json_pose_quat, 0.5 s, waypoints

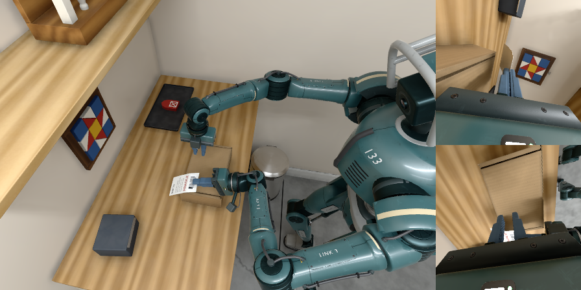R 595 -44 177, 2 -1 -100, -100 4 -2, 18. L 586 57 133, 96 1 -27, 27 3 96, 0. Base. Camera 434 489 934, 11 -60 -79, -99 -17 0
{"right": {"position": [0.595, -0.044, 0.177], "rotation": [0.003, -0.693, 0.721, -0.009], "gripper": 0.018}, "left": {"position": [0.586, 0.057, 0.133], "rotation": [0.429, 0.555, 0.573, 0.424], "gripper": 0.000}, "base": [0.000, 0.000, 0.000]}

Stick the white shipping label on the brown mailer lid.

{"left": {"position": [0.522, -0.036, 0.133], "rotation": [0.436, 0.569, 0.559, 0.417], "gripper": 0.001}}
